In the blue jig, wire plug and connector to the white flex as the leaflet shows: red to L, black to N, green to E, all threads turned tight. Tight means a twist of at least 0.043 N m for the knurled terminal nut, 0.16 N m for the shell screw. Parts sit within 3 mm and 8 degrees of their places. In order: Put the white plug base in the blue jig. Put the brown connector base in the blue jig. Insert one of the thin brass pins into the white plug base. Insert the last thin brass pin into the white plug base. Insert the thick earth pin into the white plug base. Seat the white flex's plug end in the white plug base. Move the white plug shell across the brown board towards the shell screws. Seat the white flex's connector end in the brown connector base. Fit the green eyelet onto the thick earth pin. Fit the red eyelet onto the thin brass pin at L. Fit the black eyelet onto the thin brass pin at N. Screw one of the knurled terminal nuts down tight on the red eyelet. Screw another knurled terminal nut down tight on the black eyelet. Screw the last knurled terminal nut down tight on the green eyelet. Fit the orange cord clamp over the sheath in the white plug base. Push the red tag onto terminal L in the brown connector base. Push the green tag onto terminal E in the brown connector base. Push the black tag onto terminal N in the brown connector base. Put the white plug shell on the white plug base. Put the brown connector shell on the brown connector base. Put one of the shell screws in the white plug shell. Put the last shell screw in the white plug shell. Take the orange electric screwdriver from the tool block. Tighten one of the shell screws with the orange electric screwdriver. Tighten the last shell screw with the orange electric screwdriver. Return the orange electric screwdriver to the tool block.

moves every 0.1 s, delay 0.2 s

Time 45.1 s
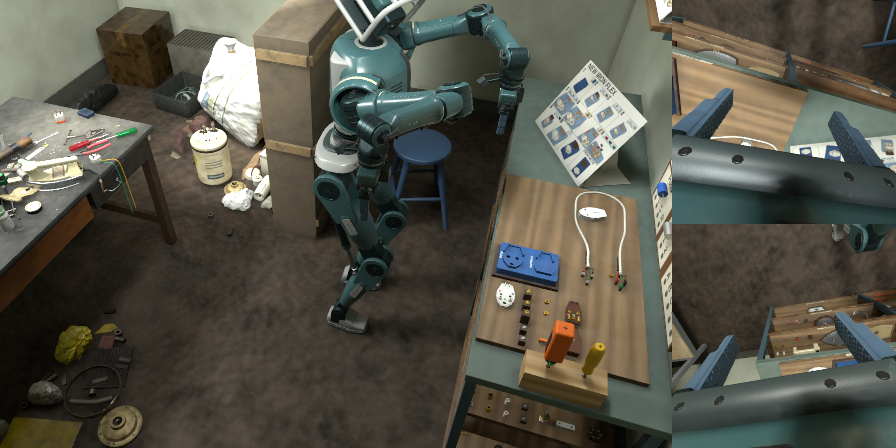C544 R522733504500600500527500596110e576689554 L630748616500600501527499596110e620695690

hold
B501499497
B504498490
B509496480
B514494469
B518492459
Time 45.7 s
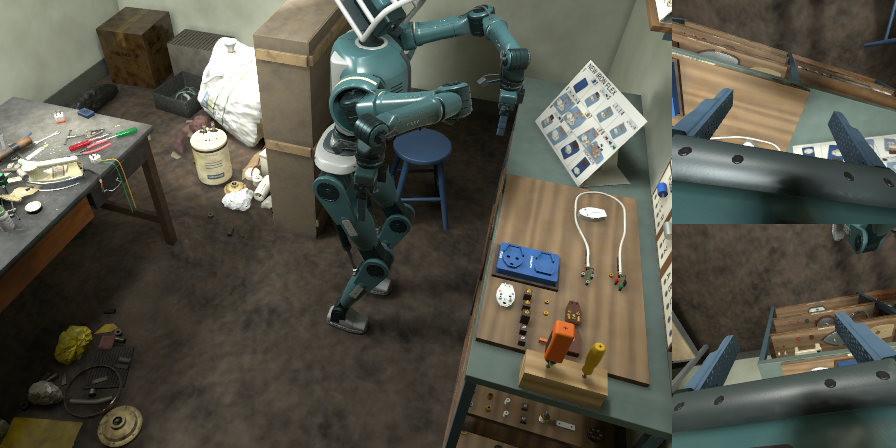C544 R519733503500600500530500595110e575689552 L630747612500600501529499596110e622695686

B521489450
B525487442
B528486435
B530485429
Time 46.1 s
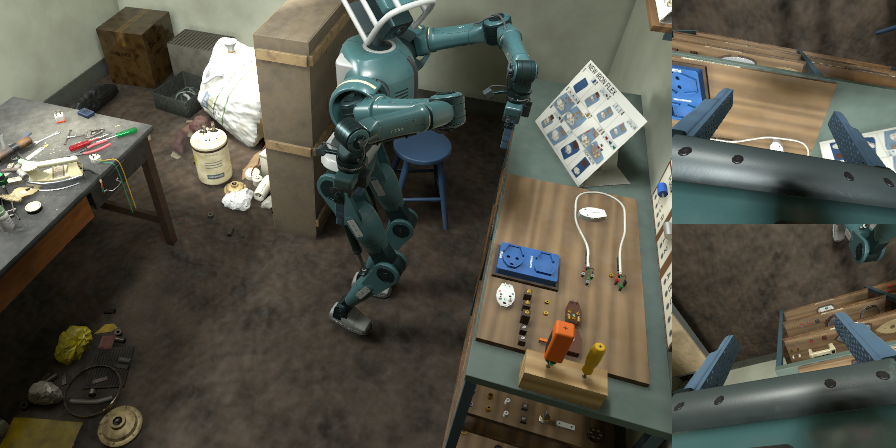C544 R505733498500600500543500590110e567689538 L631747590500600501543499590110e633695664

B532483424
B533482420
B534482419
B534482418
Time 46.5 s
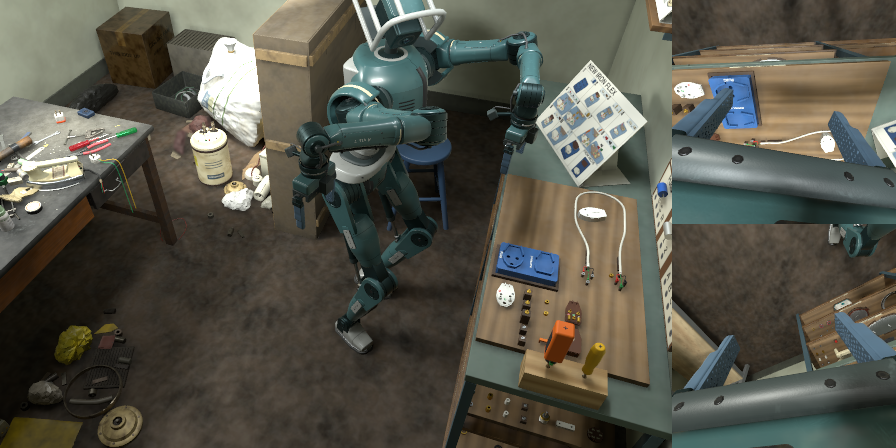C544 R482733494500600500562500578110e551689520 L625748556500600501562499579110e643695628

B534482418
B533482421
B532483424
B530484429
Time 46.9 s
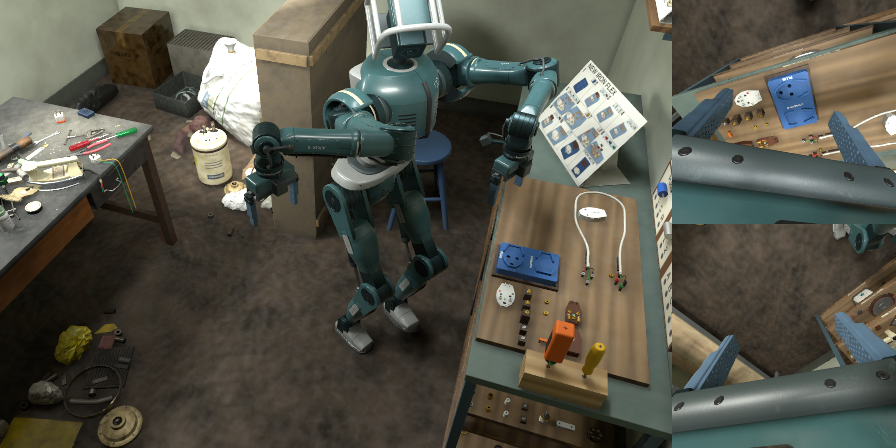C544 R454733497501600500581500559110e530689504 L608748518500600501580499560110e645695588

B528486435
B525488442
B521490450
B517491458
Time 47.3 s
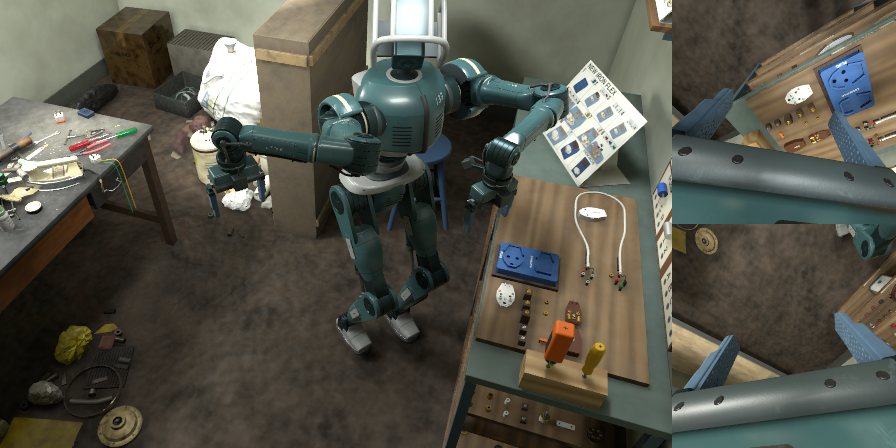C544 R435733502501600500590499543110e510689496 L590748495500600501590499544110e640695555

B514493468
B510496478
B505498489
hold
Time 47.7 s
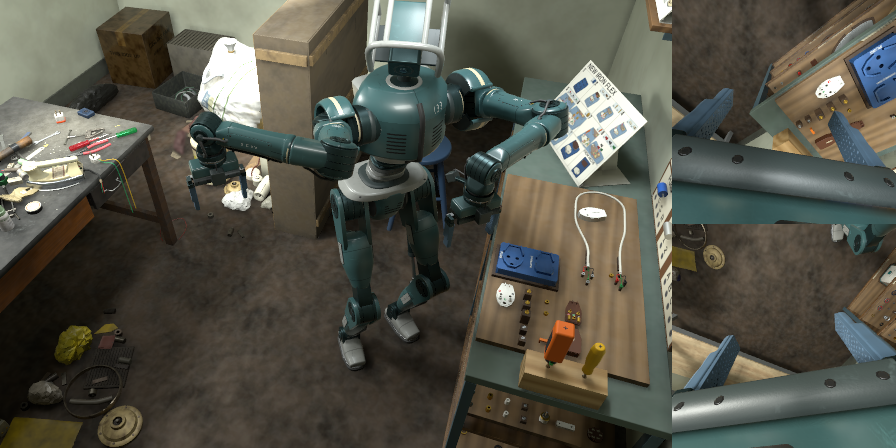C544 R427733506501600500593499535110e499689493 L581748486501600501593499536110e634695539

hold
hold
hold
hold
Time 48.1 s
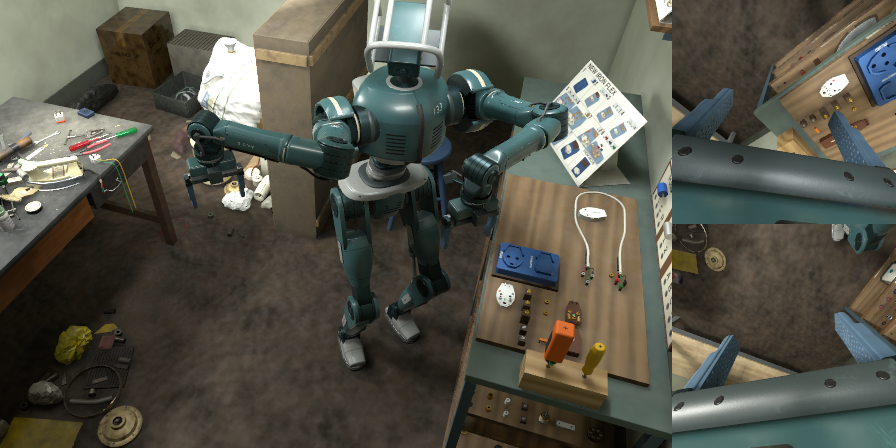C544 R426733507500600500594500535110e499689493 L581747486500600501593499536110e634695538

hold
L503506501500490500500
L508513502500478500500
L513521503500465500500
L516527503500456500460
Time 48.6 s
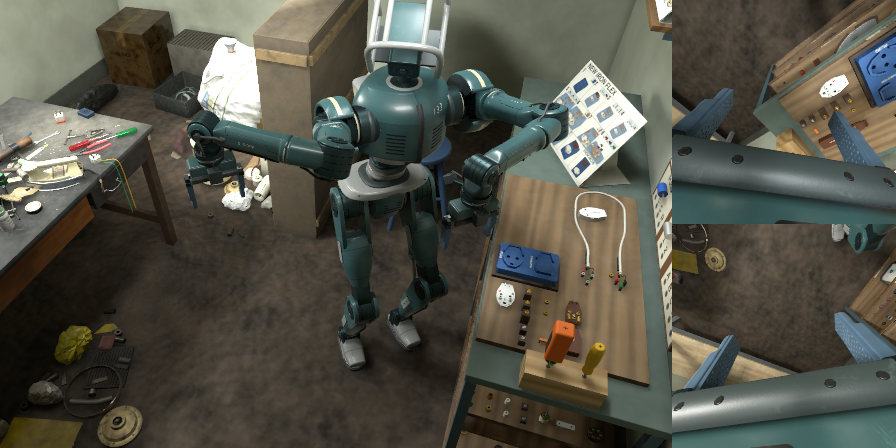C544 R426733507500600500594500535110e499689493 L581749486500600501590499545110e635696538

L517530504499451500460
L517530504499450500460e514506506
L518530505500449501460e513505506
L518530504500449501460e512505506
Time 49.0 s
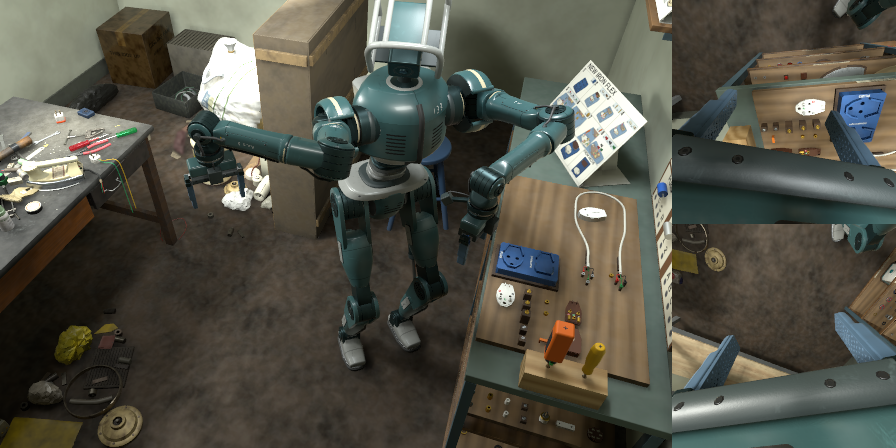C544 R426733507500600500594500535110e499689493 L589762488501600500536499593089e641699541

L518530504500450500500
L517530504500449500500
L517529504500449500500
L517530505499450501500
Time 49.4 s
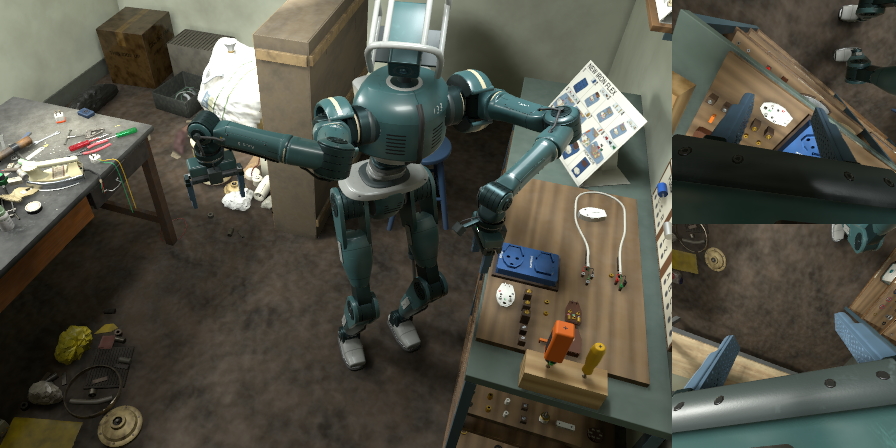C544 R426733507500600500594500535110e499689493 L596773490500600501473500596057e646702543

L516528504499454501500
L514524504500459500500e505504503
L511517502500469500500
L507510501500481500500
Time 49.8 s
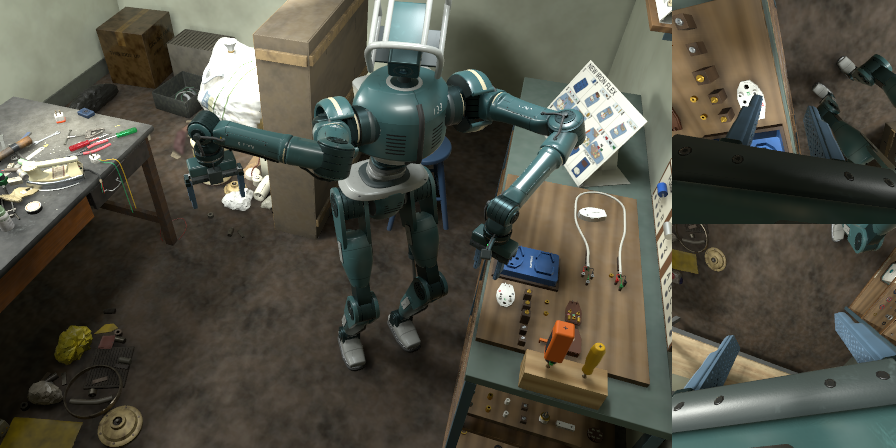C544 R427733507500600500594500535110e499689493 L603787492500600500413500549049e650705545

L503506501500491500500
L501502500500497500500
L500500500
hold
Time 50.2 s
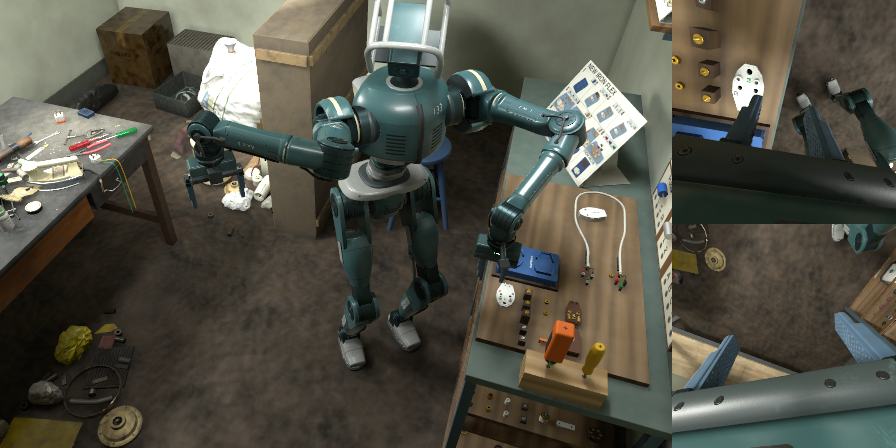C544 R426733507500600500594500535110e499689493 L605790492500600500406500533049e650706545

L502500500
L508503498
L515506495
L521512494
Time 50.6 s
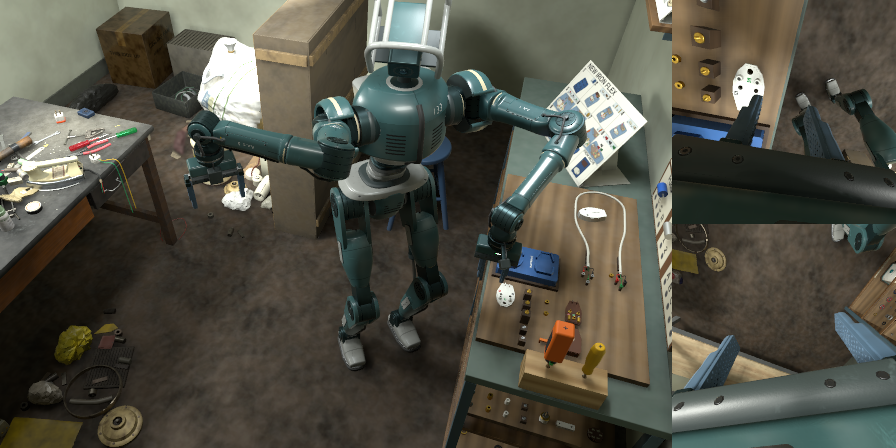C544 R426733507500600500594500535110e499689493 L606790492500600500406500533049e651706545

L524517493500501500500
L520521494
L515522495
L509519497
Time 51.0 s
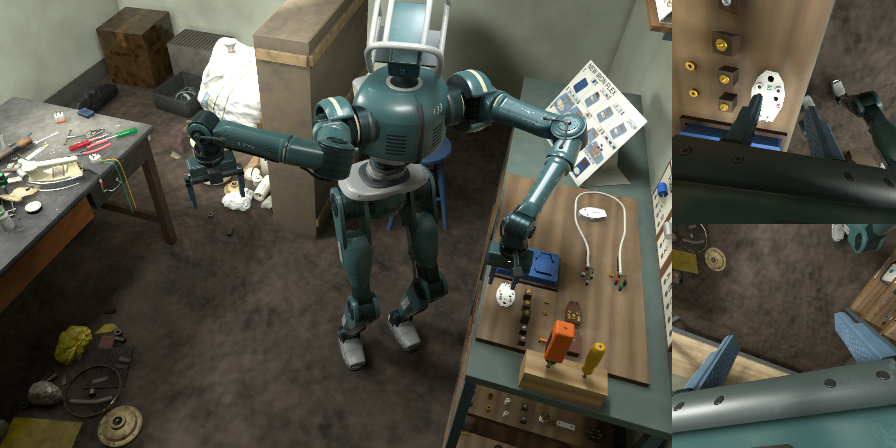C544 R426733507500600500594500535110e499689493 L615797489500600500406500534049e653711546

L505514499
L502507499
hold
hold
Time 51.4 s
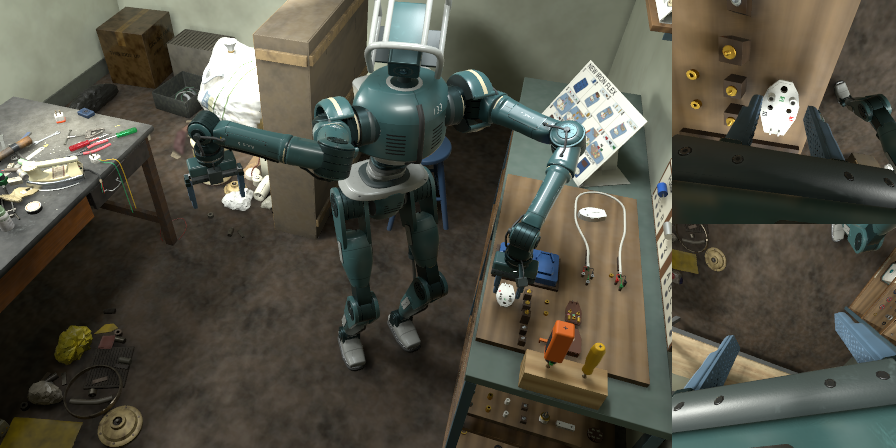C544 R426733507500600500594500535110e499689493 L618803488500600500406500534049e653715546

hold
L500504500500499500500
L501509499
L501511499500499500500
L501509499
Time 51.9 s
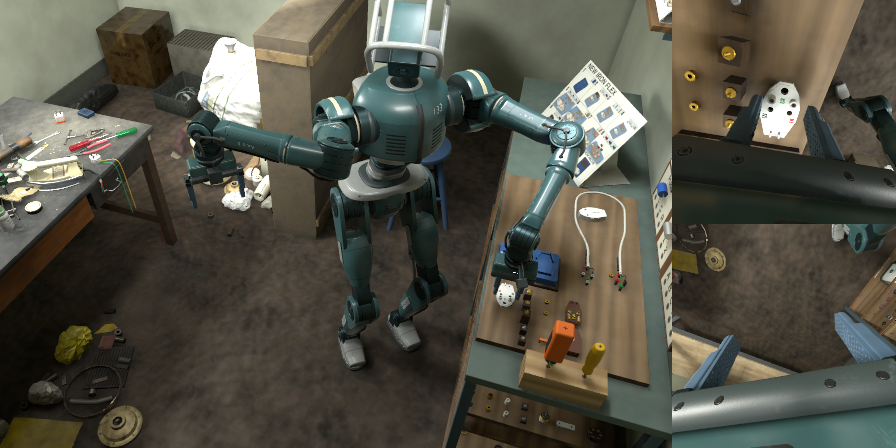C544 R426733507500600500594500535110e499689493 L618805488500600500406500533049e653716546

hold
hold
hold
L500500500500500500460
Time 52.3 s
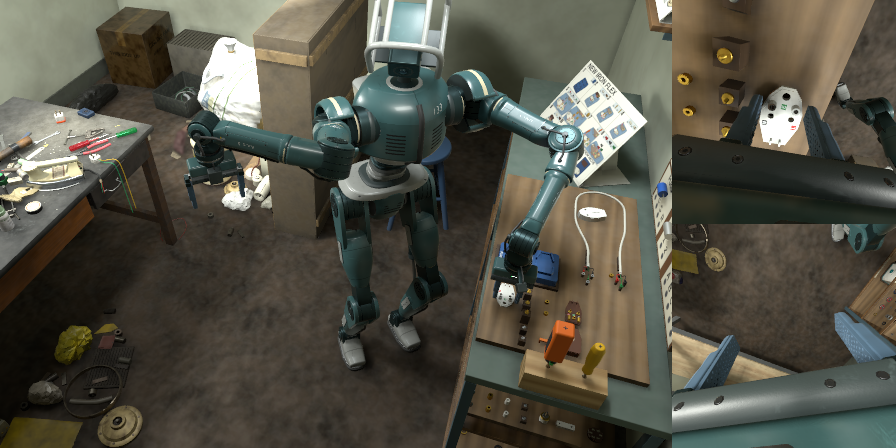C544 R426733507500600500594500535110e499689493 L618807488500600500405500533049e653717545

L500500500500500500460
L500500500500500500460
L500500500500500500463
hold
hold
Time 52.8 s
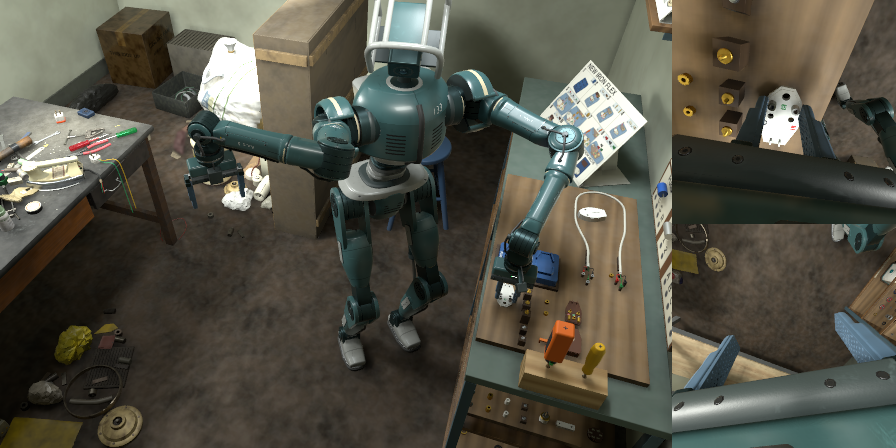C544 R426733507500600500594500535110e499689493 L618807488500600500405500533036e653717545

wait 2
L500491500
L500480501
L501469503
L503465509e509476511
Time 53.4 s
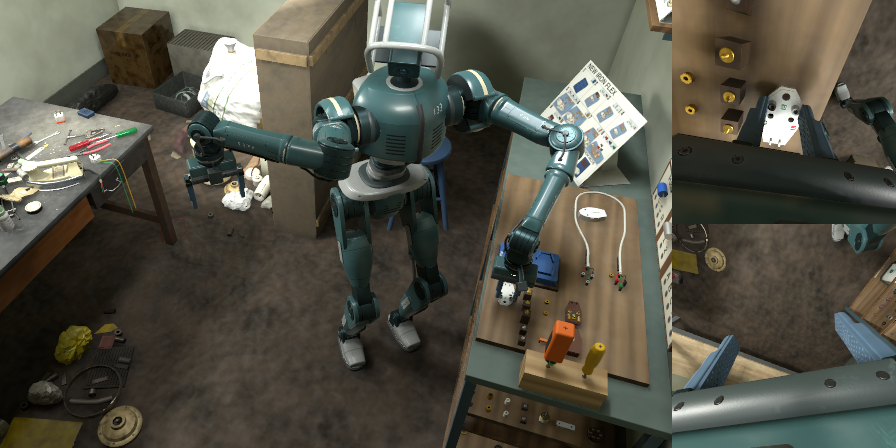C544 R426733507500600500594500535110e499689493 L618803488500600500405500533035e653715546

L508470522
L513480535
L516492543
L517497545
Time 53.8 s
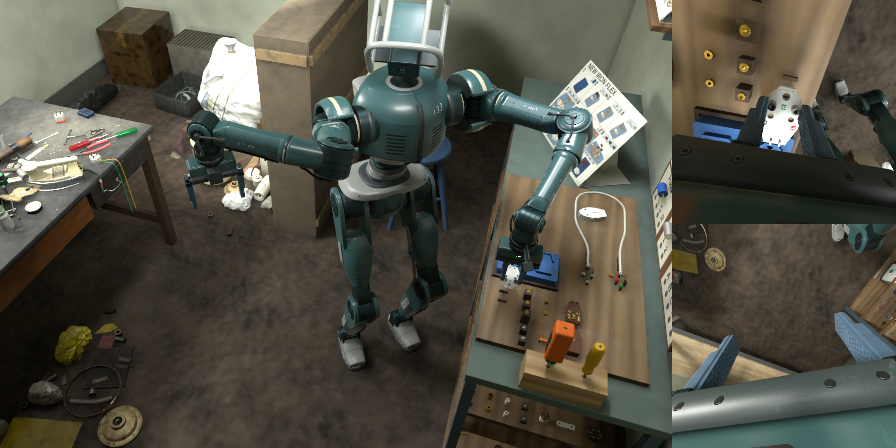C544 R426733507500600500594500535110e499689493 L621791497500600500405500533035e660706554

L516500544
L514501541
L510505529
L506509517
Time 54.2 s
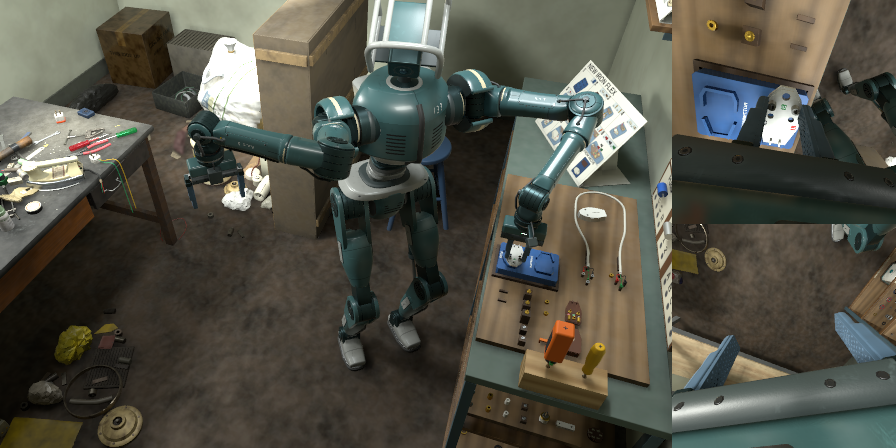C544 R426733507500600500594500535110e499689493 L628791515500600500405500533035e670704569

L503511507
L501510502e500501499
L500506500
hold
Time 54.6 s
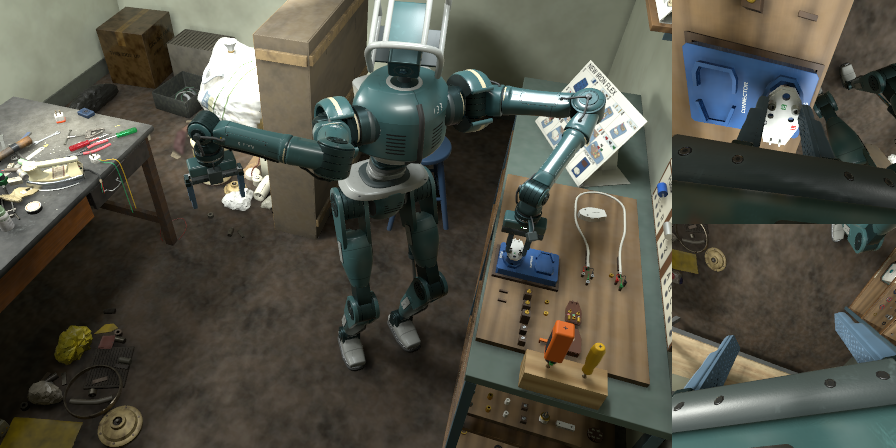C544 R426733507500600500594500535110e499689493 L630795520500600500405499533035e672706572

hold
L500501501
L500502502
L500503503e502507502
L500505502e504510504
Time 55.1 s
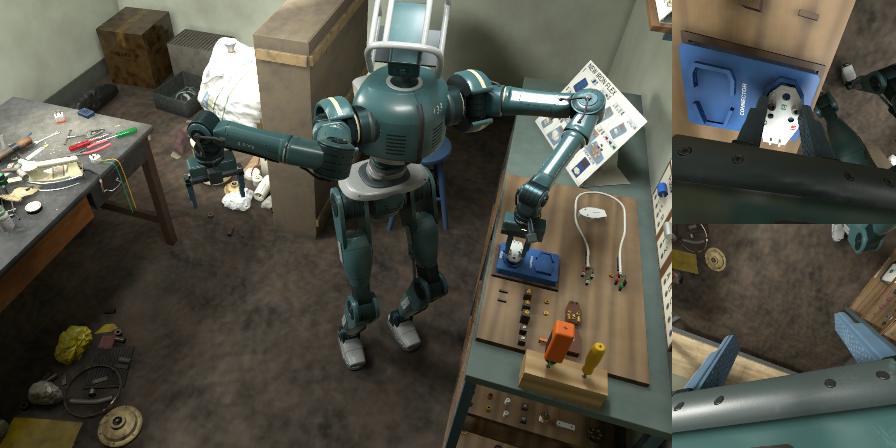C544 R426733507500600500594500535110e499689493 L630795520500600500405500533035e672706572

L500506501e502509501
L500506500e501506500
L500505500
L500505500
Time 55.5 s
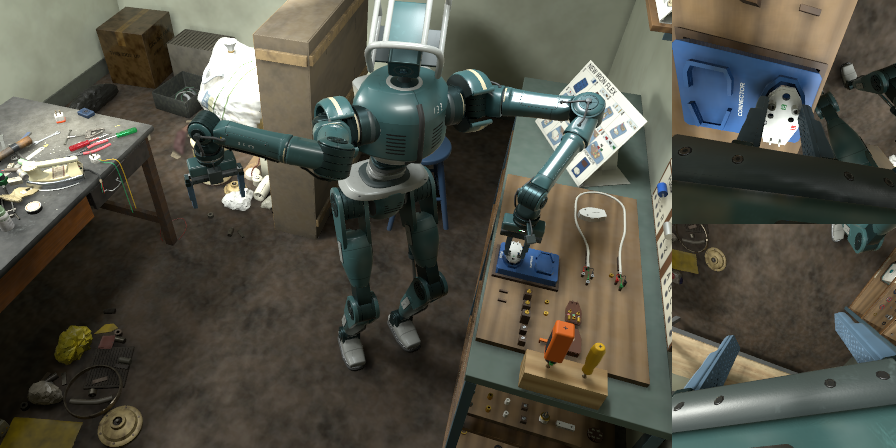C544 R426733507500600500594500535110e499689493 L630798521500600500405500533035e673709573

L500505500
L500506500
L500507500
L500507500
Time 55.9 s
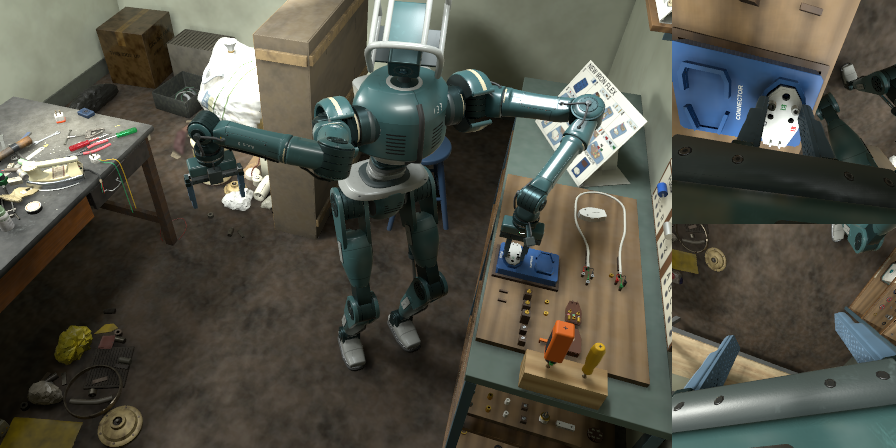C544 R426733507500600500594500535110e499689493 L630800521500600500405499533035e673711572

L500508500
hold
L500501499
L501500500
hold
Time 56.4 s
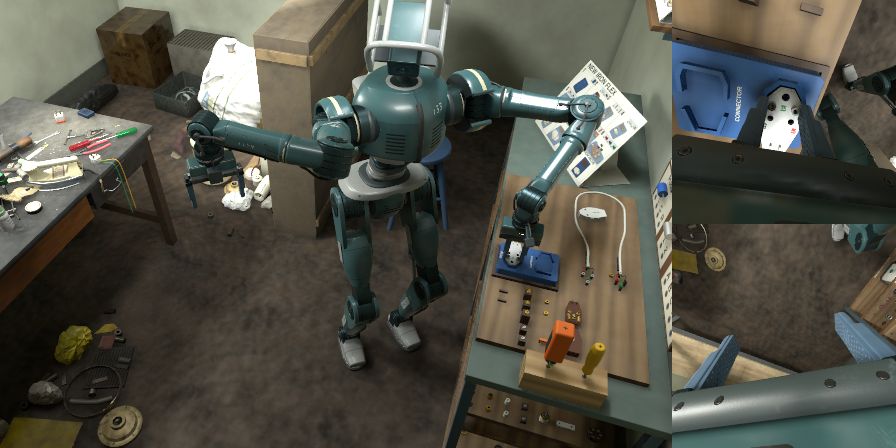C544 R426733507500600500594500535110e499689493 L629800521500600500405500533035e673711572

hold
hold
hold
L499501501
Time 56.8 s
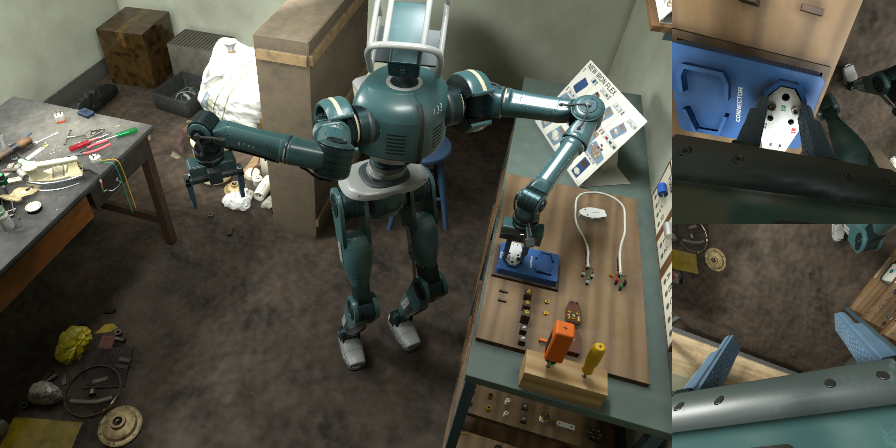C544 R426733507500600500594500535110e499689493 L630800521500600500405500533035e673711572

hold
L499502500
L499502499
L500501499
L501500500500500500500
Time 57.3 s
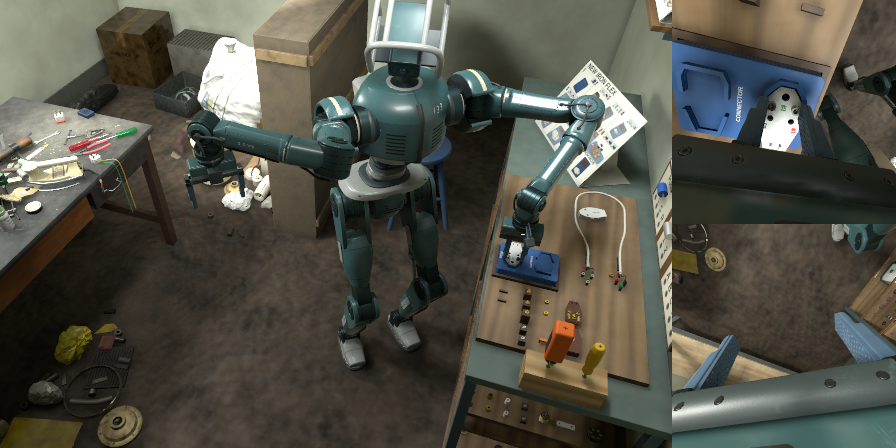C544 R426733507500600500594500535110e499689493 L630801521500600500406500533035e673711572

L502500501
L501500502
L500500502
L498500502
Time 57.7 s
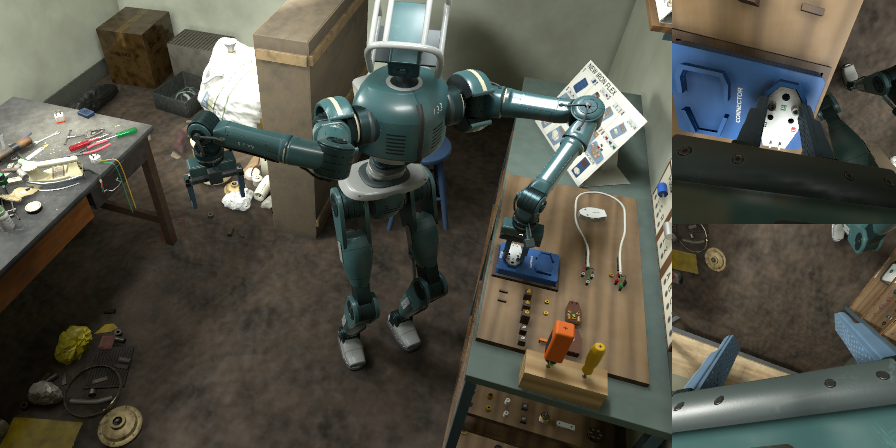C544 R426733507500600500594500535110e499689493 L630801521500600500406500533035e673711572

L498500500
L497500499
L498500499
L499500499
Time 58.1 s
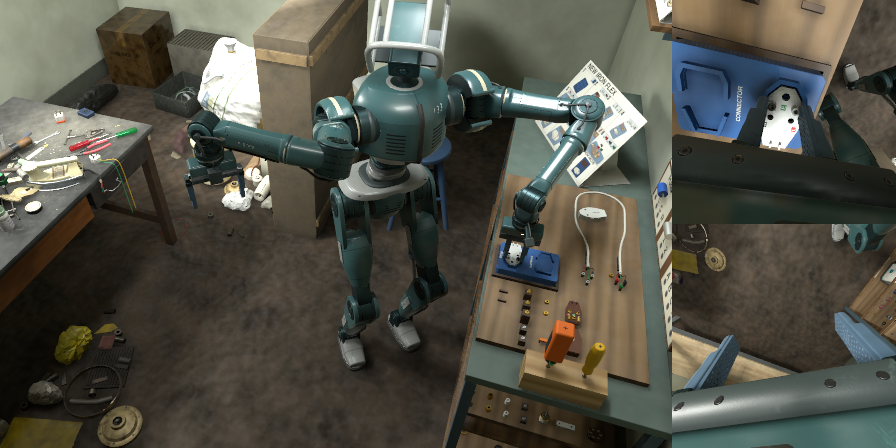C544 R427733507500600500594500535110e499689493 L630801521500600500406500533035e673711572

hold
L500501501
hold
hold
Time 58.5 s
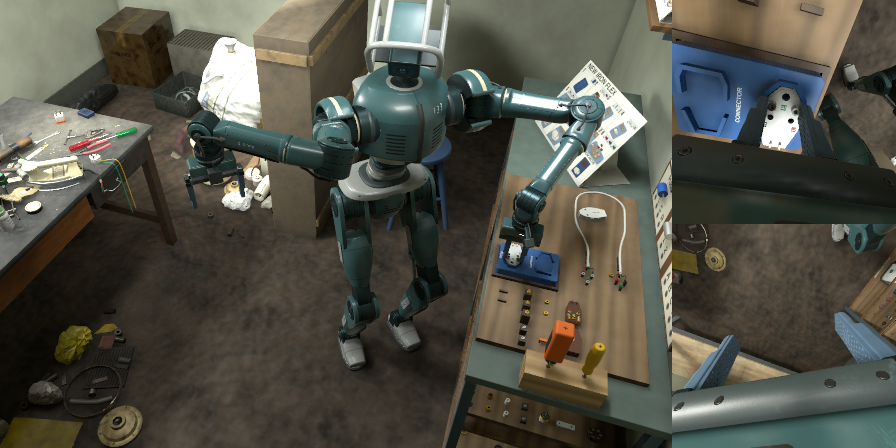C544 R426733507500600500594500535110e499689493 L630801521500600500406500533035e673711572

hold
L500503501
L500504501
L500505501
L500506501
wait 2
L500504501
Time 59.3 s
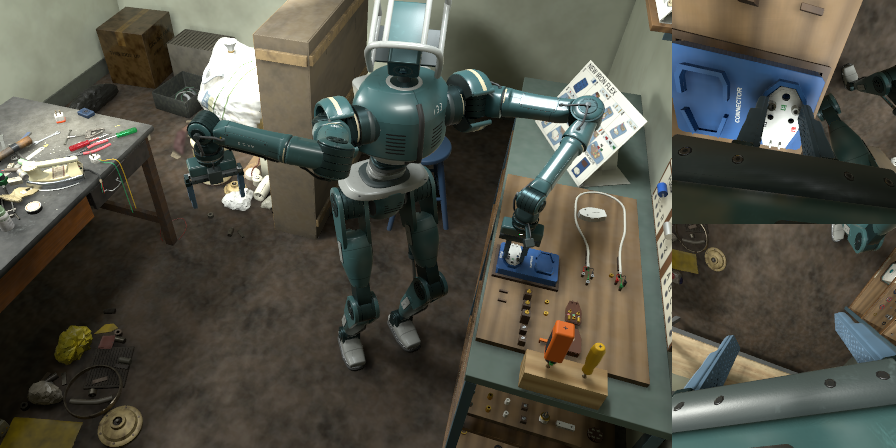C544 R426733507500600500594500535110e499689493 L630801521500600500406500533035e673711572

L500502501
L500502500
L499502499
L501502499
L502502499
L502502501
L502502502
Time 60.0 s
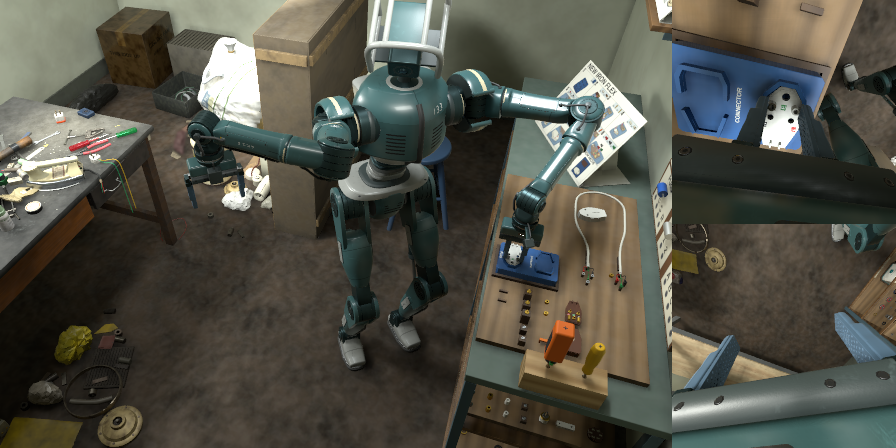C544 R426733507500600500594500535110e499689493 L630801521500600500406499533035e673712572

L500501503
L499501502
L497501501
L497501500
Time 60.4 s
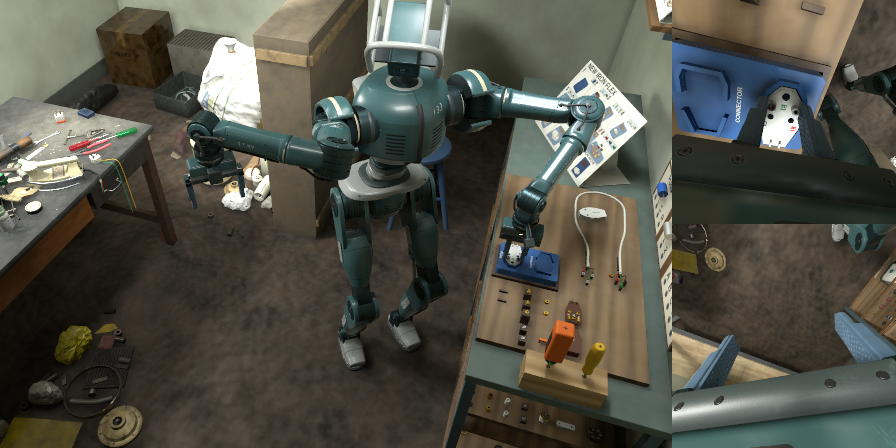C544 R426733507500600500594500535110e499689493 L630801521500600500406500533035e673712572

L498501499
L499501498
L499501499
L500502501
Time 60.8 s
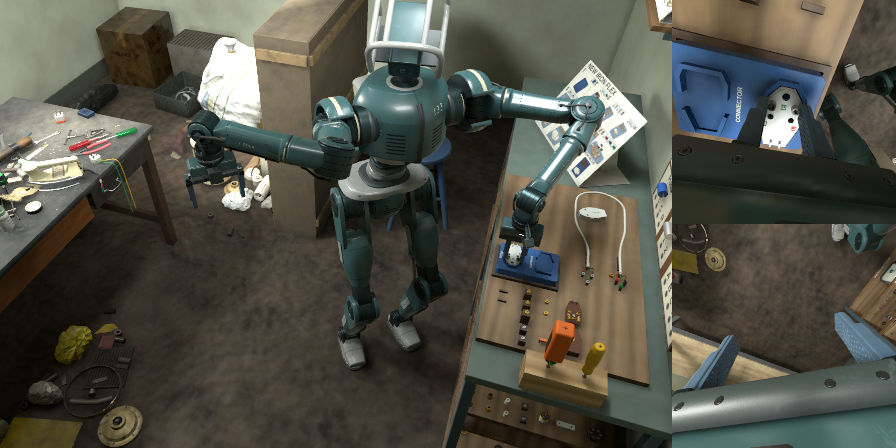C544 R427733507500600500594500535110e499689493 L630801521500600500406500533035e673712572

L500503501
L500504501
L500504501
hold
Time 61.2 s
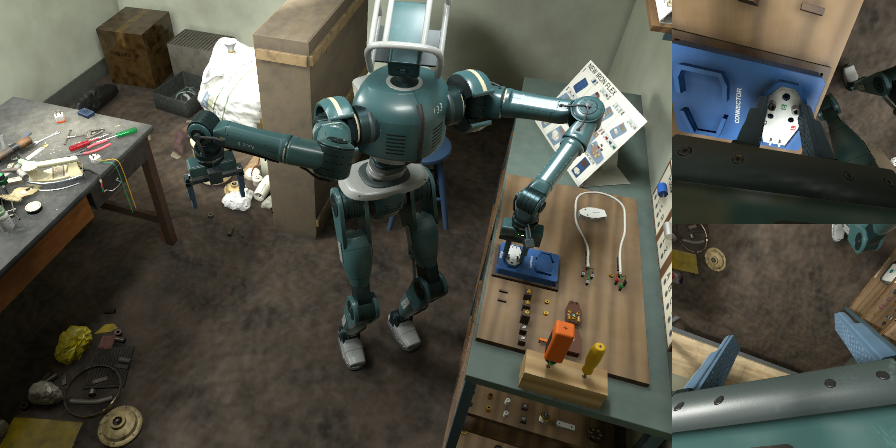C544 R426733507500600500594500535110e499689493 L630801521500600500406500533035e673712572

hold
L500502501
L500500501500500500510
L500500501500500500507
hold
L500499499
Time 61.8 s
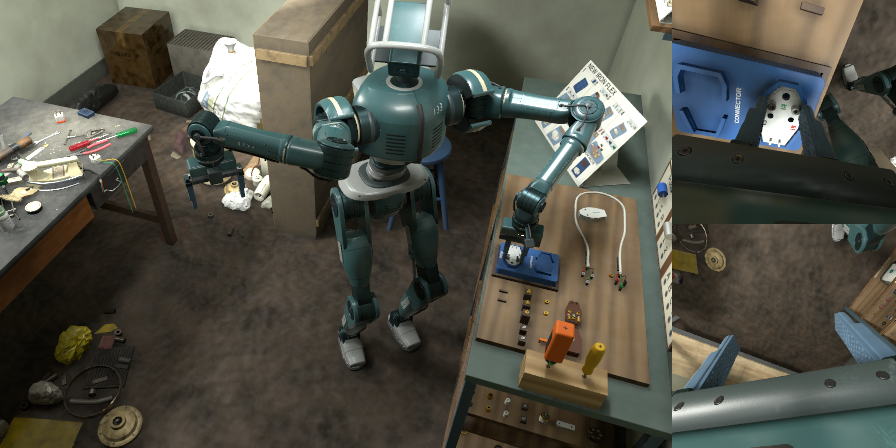C544 R426733507500600500594500535110e499689493 L630801521499600500406499533045e673712572

hold
hold
hold
hold
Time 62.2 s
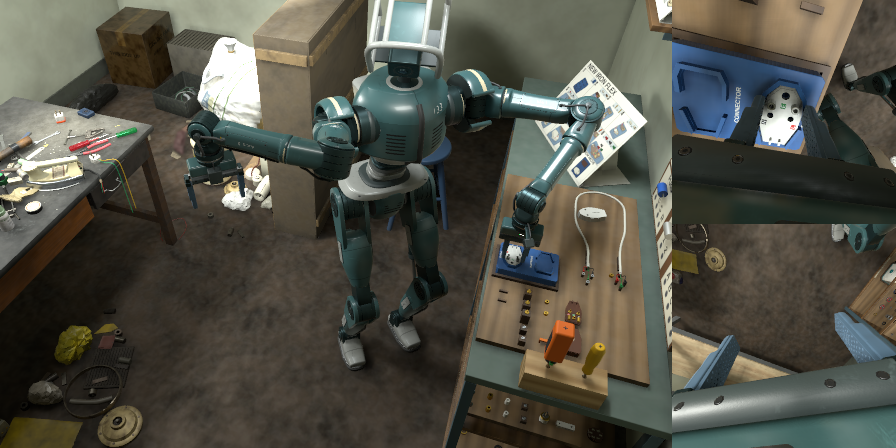C544 R426733507500600500594500535110e499689493 L630801521499600500406500533042e673712572

hold
L501489499
L503480496500500500516
L513481483500501500500
L526490468e495495491
L532497459
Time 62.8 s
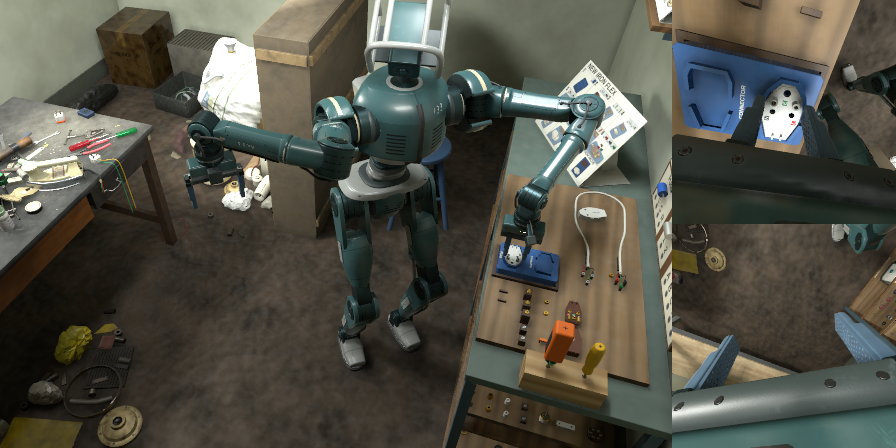C544 R426733507500600500594500535110e499689493 L631796519500600500406500533050e673710573

L534499457500501500500
L533500458500502499500
L534500457
L534501456500501500500
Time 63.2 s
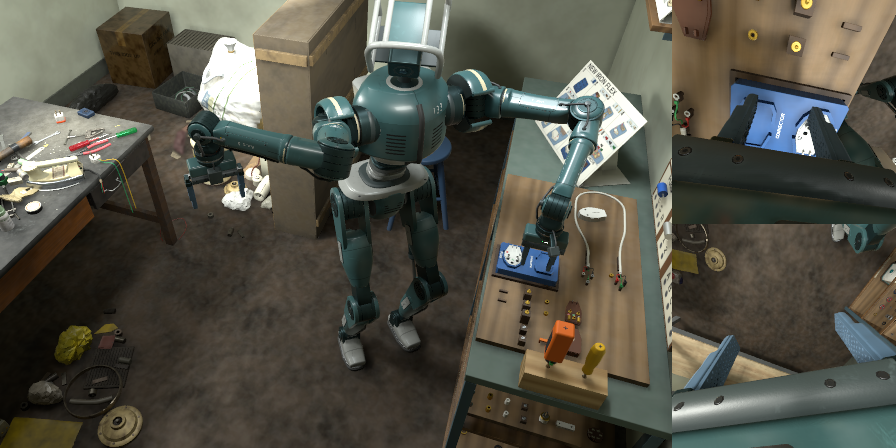C544 R426733507500600500594500535110e499689493 L646794500500600500406500535058e669711566

L533501457500501500500
L530506462
L525511469499501499500
L514517482
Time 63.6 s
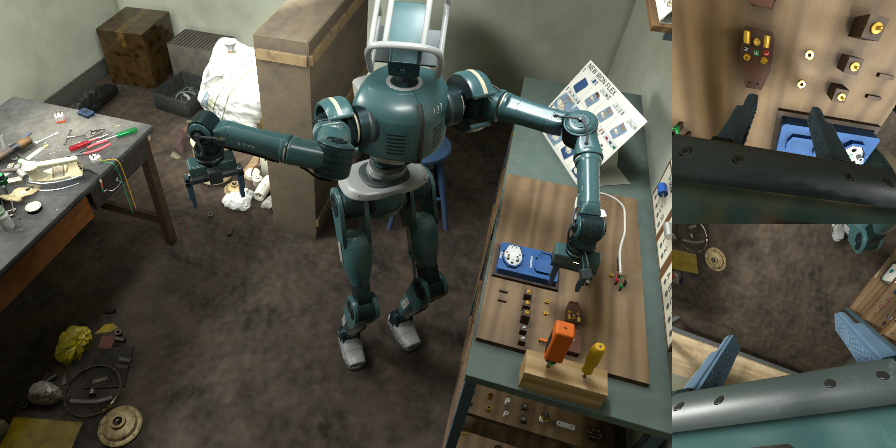C544 R426733507500600500594500535110e499689493 L660795482499600501407499536058e661717554

L505521493
L501519499
L500514500
L500507500
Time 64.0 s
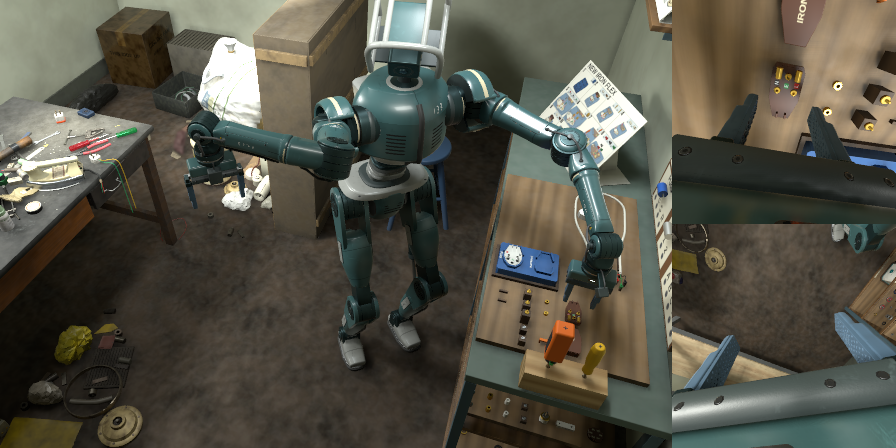C544 R426733507500600500594500535110e499689493 L663802478500600500407500537058e656724549

L500502500500500500500
hold
hold
L499506500500498500500
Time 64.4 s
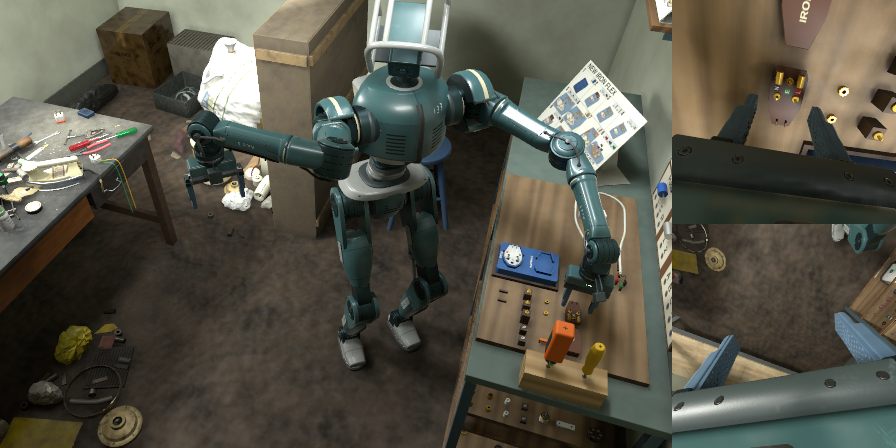C544 R426733507500600500594500535110e499689493 L664804478500600500407500537058e656725548

L498510500500496500500
L498513500
L499512500
L499512500
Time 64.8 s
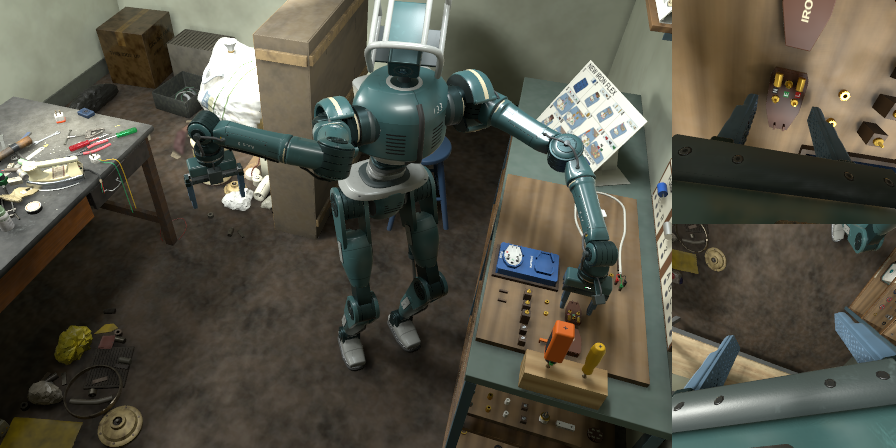C544 R426733507500600500594500535110e499689493 L663807478500600500406500534058e655727548

L500510500
L500506500
hold
hold
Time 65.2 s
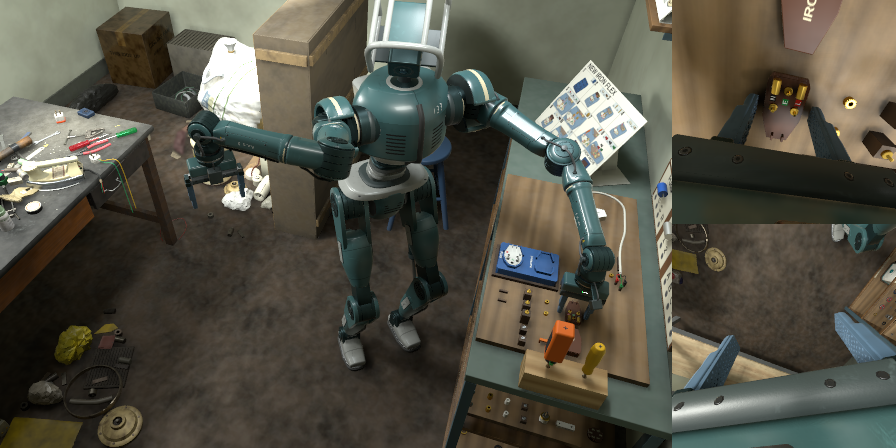C544 R426733507500600500594500535110e499689493 L663812478500600500406500534058e654729547

L500500500500500500460
L500500500500500500460
L500500500500500500460
L500500500500500500460
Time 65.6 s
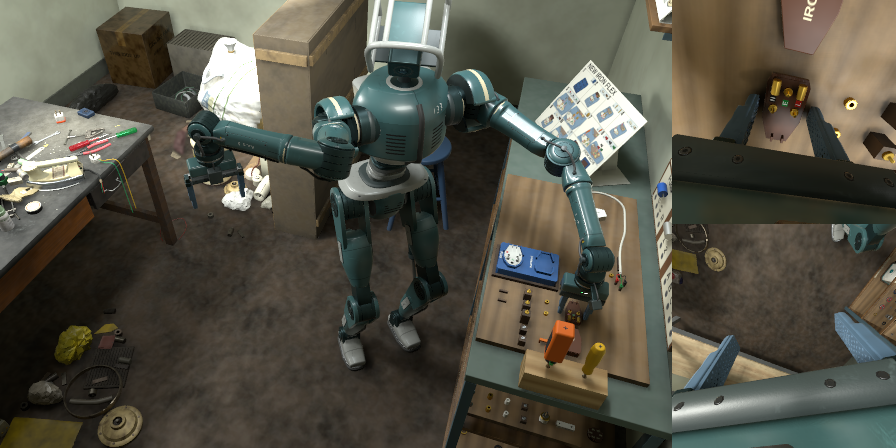C544 R426733507500600500594500535110e499689493 L663812478500600500406500534047e654729547

L500500500500500500490
L500500500500500500490
L500500500500500500490
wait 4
L500489500
L500476501
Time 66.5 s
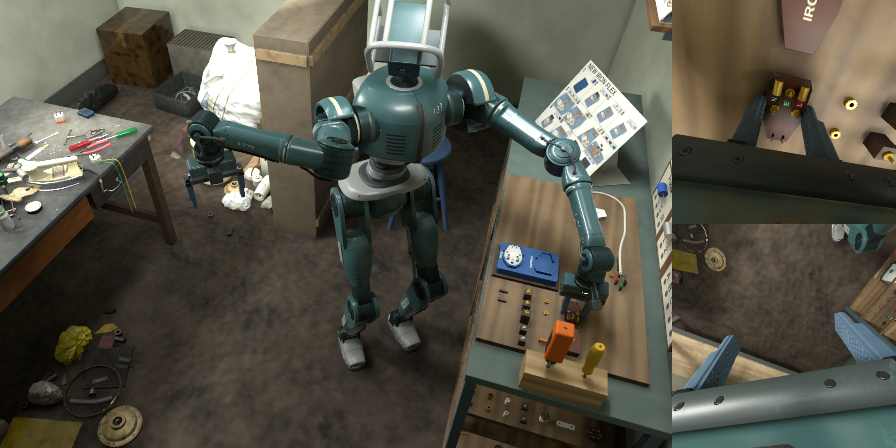C544 R426733507500600500594500535110e499689493 L663811478500600500406500534041e654729547

L499466507
L496464516e521469518
L492473532
L489486546
